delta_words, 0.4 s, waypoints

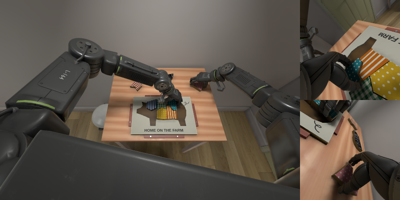R 302 609 457, 6 99 16, -92 0 38, 69, tips 12 -2 104, 20 80 105, 5 80 105, -8 34 55, -18 33 50. L 124 596 320, -12 99 1, -99 -12 3, 49, tips 13 -7 105, 20 -68 105, 5 -68 105, -8 -36 47, -18 -35 43. Base. Head 12 60. Camera 631, 0 87 50, 100 0 0

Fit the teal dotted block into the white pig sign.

R right 1 down 2 open 1t500500500i500500500m500500500r500500500l500500500 L down 1 tipleft 3 close 15t501484498i500508499m500508499r500500500l500500500 B500500500
